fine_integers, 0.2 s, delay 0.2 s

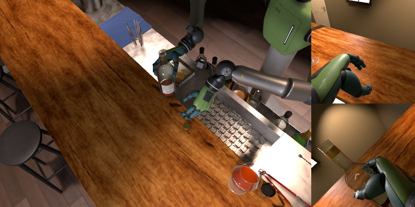R 768 22 192, 59 76 -25, 79 -61 0, 66, tips 14 9 126, 20 90 127, 4 90 125, -13 90 122, -28 93 108. L 769 190 158, 54 -40 -74, -60 -80 -1, 53, tips 15 -14 124, 24 -81 125, 6 -83 125, -10 -40 66, -21 -39 59. Camera 956 585 1040, -9 -47 -88, -89 43 -14
76836,2179,19240,-19162,-9421,-14803,6635,1397,875,12606,2041,9024,12721,400,8995,12495,-1264,9036,12158,-2801,9278,10757,76875,19043,15815,25954,-8740,10155,5280,1520,-1421,12442,2374,-8120,12547,598,-8283,12526,-1005,-3979,6612,-2108,-3876,5922

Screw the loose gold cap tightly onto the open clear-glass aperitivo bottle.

68404,1685,18860,-18926,-9759,-14579,5127,1707,4595,11935,2065,7372,12768,430,7641,12392,-1247,8540,12158,-2801,9283,10755,76936,20936,12766,27945,-9509,6284,5560,1524,-1152,12443,2375,-8217,12547,598,-8212,12527,-1020,-3996,6645,-2077,-3876,5923
